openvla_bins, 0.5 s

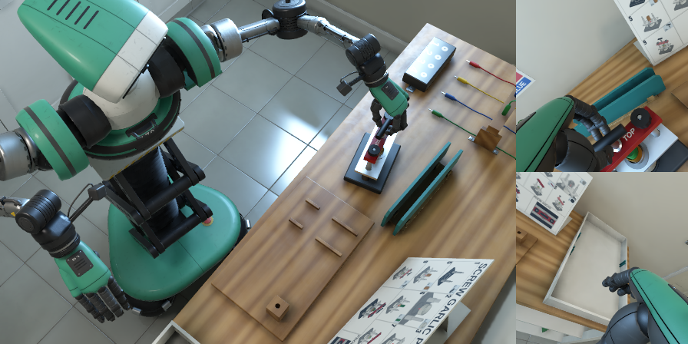R -301 226 1095, 2 50 86, 65 65 -39, 96, tips 15 -12 123, 21 106 124, 4 106 125, -13 107 122, -28 104 102. L 321 -117 1401, 3 51 86, -78 -53 34, 13, tips 16 -36 122, 23 -64 124, 6 -64 124, -10 -40 59, -21 -40 53. Base. Camera 2223, -2 -50 -86

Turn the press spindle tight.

128 128 128 128 128 128 255 128 128 128 128 128 128 128 128 128 128 128 128 128 128 128 128 128 128 128 154 174 46 128 132 129 128 126 129 128 127 129 128 128 130 127 127 130 128 128 128
